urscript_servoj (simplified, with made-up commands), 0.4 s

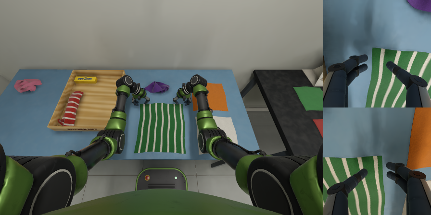R joints -1 23 70 39 -91 92, 606 -144 55, 0 -2 -100, 0 -100 2, 41, tips 0 -30 145, 12 28 147, -12 28 146. L joints -1 22 70 39 -89 94, 608 145 52, 0 2 -100, 5 -100 -2, 41, tips 0 29 145, 12 -28 147, -12 -28 147. Torso joints 691. Base. Head 0 60. Camera 101 0 880, 49 0 -87, 0 -100 0
right: servoj([-0.0191, 0.3949, 1.2250, 0.6797, -1.5940, 1.6126])
right: rq_move(172)
right: set_thumb([0.000, -0.030, 0.145])
right: set_index([0.012, 0.028, 0.147])
right: set_middle([-0.012, 0.028, 0.146])
left: servoj([-0.0185, 0.3896, 1.2261, 0.6761, -1.5593, 1.6460])
left: rq_move(173)
left: set_thumb([0.000, 0.029, 0.145])
left: set_index([0.012, -0.028, 0.147])
left: set_middle([-0.012, -0.028, 0.147])
set_torso([0.691])
set_base([0.000, 0.000, 0.0000])
set_head([-0.0008, 1.0516])

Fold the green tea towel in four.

right: servoj([-0.0204, 0.4190, 1.0962, 0.6895, -1.5034, 1.5491])
right: rq_move(173)
right: set_index([0.012, 0.029, 0.147])
left: servoj([-0.0166, 0.4276, 1.0840, 0.6878, -1.4874, 1.5843])
left: rq_move(174)
left: set_index([0.012, -0.029, 0.147])
set_head([-0.0020, 1.0513])
